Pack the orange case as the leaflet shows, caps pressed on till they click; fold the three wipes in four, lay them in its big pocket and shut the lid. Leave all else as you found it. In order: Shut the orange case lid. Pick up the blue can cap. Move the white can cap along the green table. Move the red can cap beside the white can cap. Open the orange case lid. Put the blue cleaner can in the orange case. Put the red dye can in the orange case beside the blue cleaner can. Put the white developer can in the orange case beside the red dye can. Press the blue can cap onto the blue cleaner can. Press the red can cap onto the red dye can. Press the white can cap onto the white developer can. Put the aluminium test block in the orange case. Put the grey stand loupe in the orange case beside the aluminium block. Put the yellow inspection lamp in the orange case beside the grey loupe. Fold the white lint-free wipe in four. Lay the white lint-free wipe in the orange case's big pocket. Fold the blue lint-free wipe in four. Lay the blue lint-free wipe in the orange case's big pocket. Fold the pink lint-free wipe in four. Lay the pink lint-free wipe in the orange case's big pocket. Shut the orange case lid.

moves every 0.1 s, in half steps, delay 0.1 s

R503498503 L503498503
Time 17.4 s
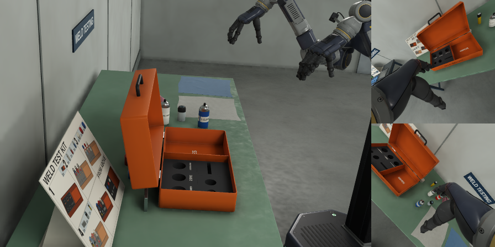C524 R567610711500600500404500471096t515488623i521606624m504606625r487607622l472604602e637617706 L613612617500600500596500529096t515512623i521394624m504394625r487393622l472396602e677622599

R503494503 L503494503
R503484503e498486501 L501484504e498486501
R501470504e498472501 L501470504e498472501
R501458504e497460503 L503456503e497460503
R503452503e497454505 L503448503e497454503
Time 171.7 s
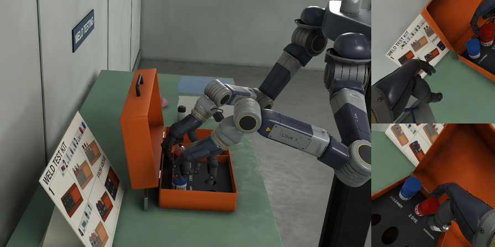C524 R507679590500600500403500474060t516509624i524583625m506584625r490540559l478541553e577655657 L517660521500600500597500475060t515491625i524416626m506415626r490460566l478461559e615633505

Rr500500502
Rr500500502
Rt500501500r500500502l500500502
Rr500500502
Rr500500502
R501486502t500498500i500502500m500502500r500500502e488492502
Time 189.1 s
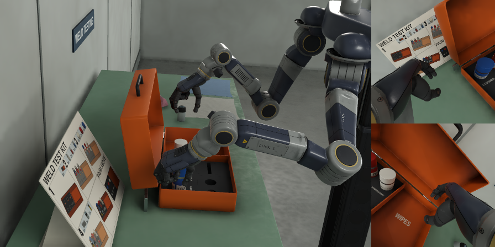C524 R511664655500600500401500485055t515512625i523582625m507582625r490540566l479539560e590665679 L503666527502597524600500490035t515478625i524428625m506428625r490460566l479461560e603635508

R500504594 L479510512510492500500
R497504593500504500500 L477514514513492500500
R498506595500506500500 L477518516513492500500
R498506595500506500500 L478520521510494500500
R498504595501506502500 L479520522508494501500
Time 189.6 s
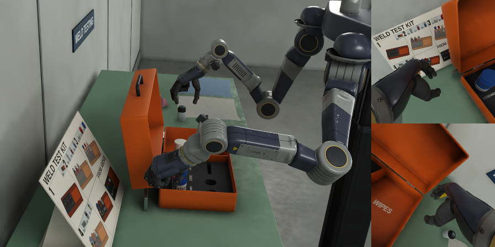C524 R510665684500600499400500490055t515512625i523582625m507582625r490540566l479539560e593666685 L495671531501593536600500498035t515478625i524428625m506428625r490460566l479461560e597638512

R498504595 L482522523508494501500
R500506594500504500500 L485524526507496499500e486506512
R498506595500506500500 L486526524506498501500e488504510
R498506595502506499500 L488526526504498502500
R499506592500506500500e488486536 L488526526506496501500
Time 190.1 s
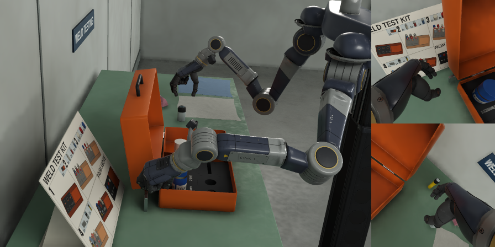C524 R509667709500600500400500495055t515512625i523582625m507582625r490540566l479539560e590663692 L490678538499591542600500502035t515478625i524428625m506428625r490460566l479461560e594641515

R499504592500506500500 L488526526506496501500
R499514589501504502500 L488526526506498501500
R500532581501504502500 L488526526506498501500
R500550557 L488524523506498501500
R502560527 L488520520504498502500
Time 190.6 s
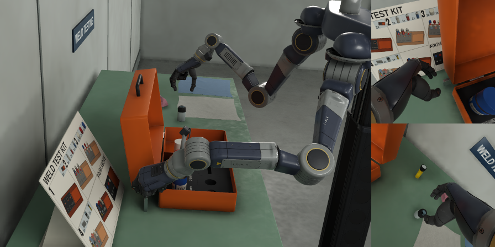C524 R509671731500600500400500499055t515512625i523582625m507582625r490540566l479539560e589661699 L487685545498588547600500504035t515478625i524428625m506428625r490460566l479461560e592643519

R501560507 L493516516504498502500
R503546500 L496512511503498500500
R502526499 L498508507
R502510499500502500500
hold
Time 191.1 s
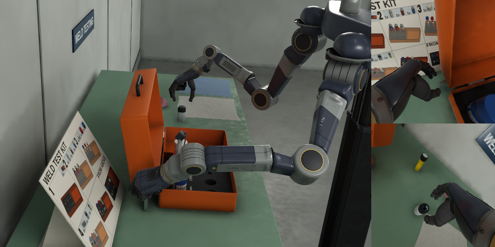C524 R508685735500600500400500499055t515512625i523582625m507582625r490540566l479539560e592663697 L484689549497587549600500506035t515478625i524428625m506428625r490460566l479461560e590645522

hold
L503502503t500496500i500503500m500504500
L502508506t500493499i500502500m500503499r500500499l500500499
L500514510t500497500i500503500m500503500r500499500
L499516511t500494499i500503500m500503499r500500499
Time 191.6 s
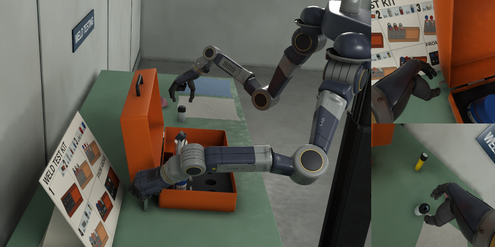C524 R508685735500600500400500500055t515512625i523582625m507582625r490540566l479539560e592663697 L484690549497587549600500506030t515476624i524430625m506430625r490460566l479461560e590646522

L500518510t501489498i499506499m500505499r500500497l500500498
L500518510t500501500i500501500m500500501r499500500l500500501
L502518512i500499500m500498501r500500501l500500501
L502518512
L500518510m500499500
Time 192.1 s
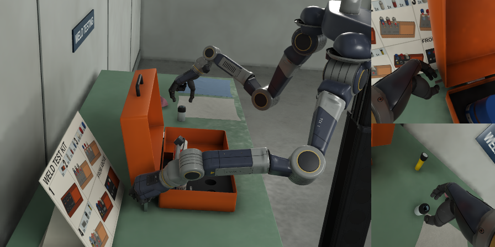C524 R508685735500600500400500500055t515512625i523582625m507582625r490540566l479539560e592663697 L483695552497587549600500506023t515471624i523433625m506432625r490460565l479461559e589647524

L500514510
L501510507
L501506504
hold
hold
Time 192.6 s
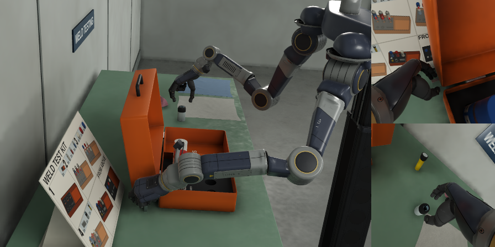C524 R508685735500600500400500500055t515512625i523582625m507582625r490540566l479539560e592663697 L483699554497587549600500506027t515474624i523432625m506431626r490460566l479461560e588649526

hold
Lt500495500i500504500m500506500
hold
Li500504500m500506500
Lt500496500i500504500m500506499
Lt500497500i500504500m500506500
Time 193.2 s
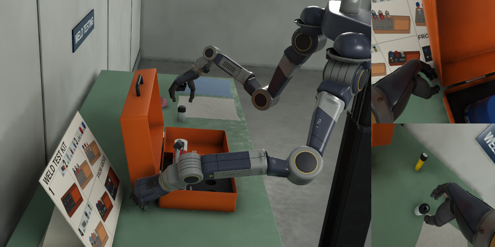C524 R508685735500600500400500500055t515512625i523582625m507582625r490540566l479539560e592663697 L483699554497587549600500506018t515470624i523436625m506438626r490460566l479461560e588649526

Lt500497500i500504500m500505500
Lt500496500i500505500m500505500
Lt500496500i500505500m500506500
Lt500501500i500505500m500501500
Li500505500
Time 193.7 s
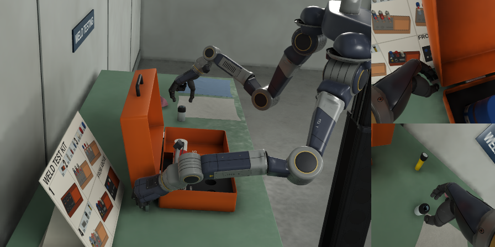C524 R508685735500600500400500500055t515512625i523582625m507582625r490540566l479539560e592663697 L483699554497587549600500506008t515467625i524443626m507444626r490460566l479461560e588649526

Lt500492498i500502499m499505498
Lt502477493i498507497m499511495r500500498l500500498
Lt503467486i497512494m499516492r500500497l501500497
Lt504466484i497515493m499517490
Li497517493m498518490r500500497l501499497
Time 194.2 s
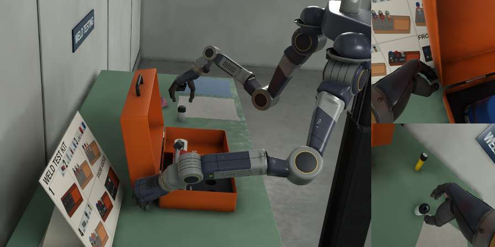C524 R508685735500600500400500500055t515512625i523582625m507582625r490540566l479539560e592663697 L483699554497587549600500506004t516464624i523444625m508445626r490460564l479461558e588649526

Li497516493r500500497
Ll500500498
Lr500500497l500500498
hold
L502498496t503468484r500499497l500499498
L504496489
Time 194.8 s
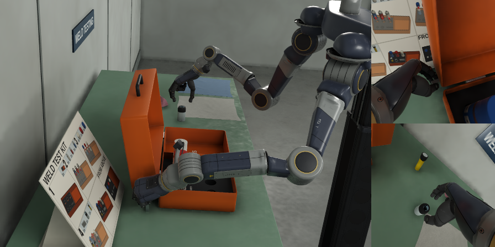C524 R508685735500600500400500500055t515512625i523582625m507582625r490540566l479539560e592663697 L483699554497587549600500506004t516464624i524444625m506446626r491460559l479460554e588649526

L503494479e497490490
L503494469r499499498l500499498
L503494463
L505496465
L505496465r500498499
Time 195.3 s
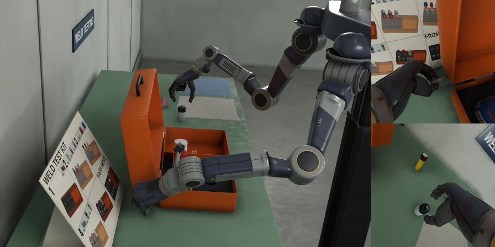C524 R508685735500600500400500500055t515512625i523582625m507582625r490540566l479539560e592663697 L483699547497587549600500506004t516464624i524444625m506446626r490459556l478459551e589647524

R503500500 L505496465
L505496465
L505496465
L507490468
L511482473
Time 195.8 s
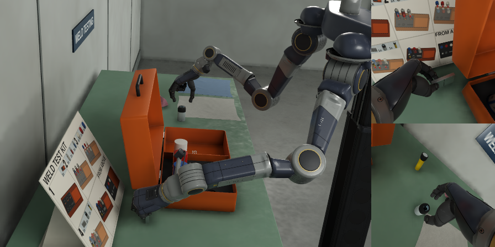C524 R508685735500600500400500500055t515512625i523582625m507582625r490540566l479539560e592663697 L484698537497587549600500506004t516464624i524444625m506446626r490457556l478459551e588646523

L511474478
L512474483
L511478488
L509484492
L505490496
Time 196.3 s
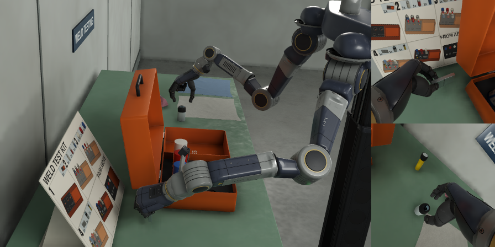C524 R508685735500600500400500500055t515512625i523582625m507582625r490540566l479539560e592663697 L487692532497587549600500506004t516464624i524444625m506446626r490457556l478459551e591644520

hold
hold
L503498500
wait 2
L513482500t502468485i496517492e509494490
L524464498e522494482
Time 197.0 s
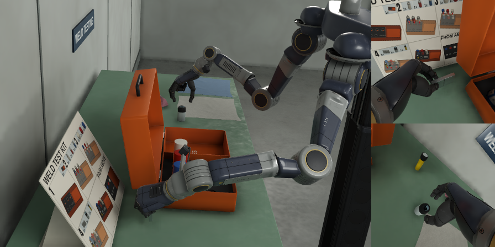C524 R508685735500600500400500500055t515512625i523582625m507582625r490540566l479539560e592663697 L487692532497587549600500506004t516464624i524444625m506446626r490457556l478459551e591644520

L536448496e532496479
L544438497e537496479
L550436500e542496481
L555444504501502502500
L562458516501506502500
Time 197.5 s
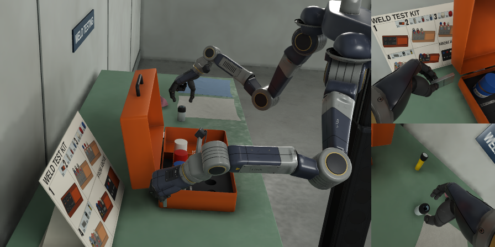C524 R508685735500600500400500500055t515512625i523582625m507582625r490540566l479539560e592663697 L498677531497587549600501506004t515464624i522444625m506446626r490457556l478459551e601643515

L569470523501506502500
L572480531501506502500e556522508
L572488534501508502500e557522515
L573494535503510503500e555524522
L572494536503508503500e554526528
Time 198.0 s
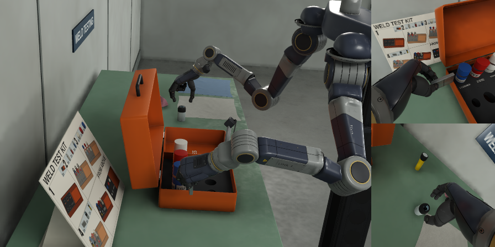C524 R508685735500600500400500500055t515512625i523582625m507582625r490540566l479539560e592663697 L516671538497587549600503500004t515464624i522444625m506446626r490457556l478459551e617649516

L565494544501508502500e548528530
L556496555501506502500e538526533
L539498566501504502500e525524534
L524500573e513520531
L514502577
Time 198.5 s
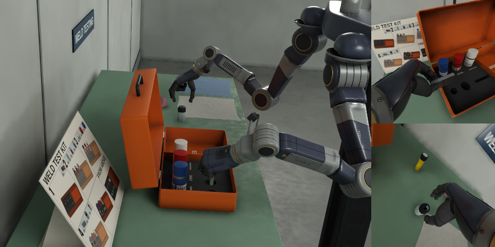C524 R508685735500600500400500500055t515512625i523582625m507582625r490540566l479539560e592663697 L531670553498586550600505496004t515464624i522444625m506446626r490457556l478459551e630656526

L508502579
L507500580
L507500580500502500500t502469485m499518489
L508502579
L508502579e489514525
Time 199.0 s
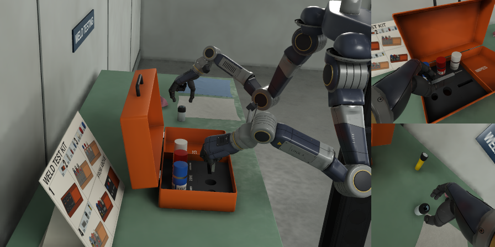C524 R508685735500600500400500500055t515512625i523582625m507582625r490540566l479539560e592663697 L533671575498587550600505495004t515464624i522444625m506446626r490457556l478459551e629662534

L507502577
L507506577
L506518573
L506532563e501510523
L503546541e504494486
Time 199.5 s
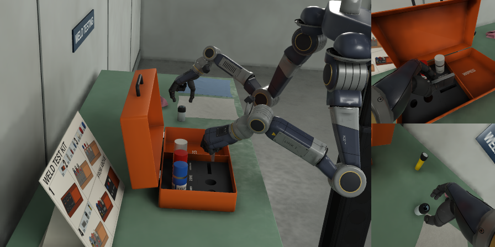C524 R508685735500600500400500500055t515512625i523582625m507582625r490540566l479539560e592663697 L534674596498586550600505494004t515464624i522444625m507446626r490457556l478459551e627666543

L504552520e504480458
L504544507e501480457
L503530503e500488474
L504514502e498494488
L503502500
